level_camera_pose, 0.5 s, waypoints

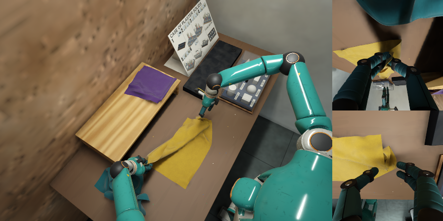R 167 1010 591, -7 100 -5, 58 8 81, 40, tips 0 -29 145, 12 27 146, -12 28 146. L -127 1040 329, 34 86 39, -67 -7 74, 0, tips 0 6 146, 12 -1 146, -12 -4 148. Base. Camera 1121, -3 86 51, 100 4 0
R542752398493600495558508581040t500500500i500500500m500500500 L468760332534586539433493574000t500500500i500500500m500500500 B500500500

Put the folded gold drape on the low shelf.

R535754398497600498593504537040t500499501 Lt500473484i500517490m500524487
